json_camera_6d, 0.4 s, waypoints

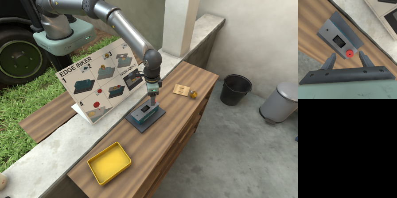R 12 -8 828, -1 66 75, -13 -74 65, 72. Base. Camera 732, 0 -66 -75
{"arm": {"position": [0.012, -0.008, 0.828], "rotation": [-0.991, 0.096, -0.094, -0.134, -0.745, 0.654], "gripper": 0.072}, "base": [0.000, 0.000, 0.000]}

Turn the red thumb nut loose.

{"arm": {"position": [0.023, -0.016, 0.835], "rotation": [-0.995, -0.074, 0.062, 0.097, -0.748, 0.657], "gripper": 0.072}, "base": [0.000, 0.000, 0.000]}
